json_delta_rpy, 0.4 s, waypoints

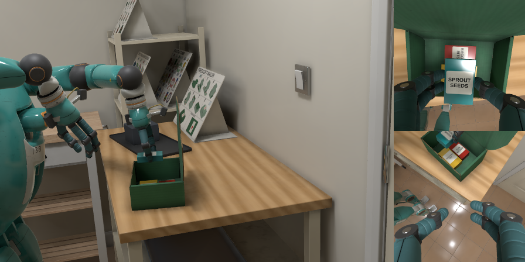R 374 -385 218, 29 32 -90, 76 -65 2, 36, tips 0 -27 146, 12 26 147, -12 26 147. L 520 -178 129, 16 0 -99, 3 -100 0, 43, tips 0 30 145, 12 -30 146, -12 -29 146. Base. Camera 625 -1536 539, 3 97 -25, 100 -5 -6

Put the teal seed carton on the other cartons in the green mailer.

{"right": {"position": {"x": 0.1, "y": 0.1, "z": -0.1}, "thumb": {"thumb_x": 0.0, "thumb_y": 0.3, "thumb_z": 0.3}, "index": {"index_x": 0.0, "index_y": 0.1, "index_z": -0.1}, "middle": {"middle_x": 0.0, "middle_y": 0.1, "middle_z": -0.1}}, "left": {"position": {"x": 0.3, "y": 0.1, "z": -58.9}, "rotation": {"roll": 0.0, "pitch": 0.1, "yaw": 0.0}, "grip": 0.22, "thumb": {"thumb_x": 0.0, "thumb_y": -16.8, "thumb_z": -4.9}, "index": {"index_x": 0.0, "index_y": 12.7, "index_z": -3.0}, "middle": {"middle_x": 0.0, "middle_y": 15.6, "middle_z": -3.9}}, "base": {"forward": 0.0, "left": -0.2, "turn_left": 0.0}}
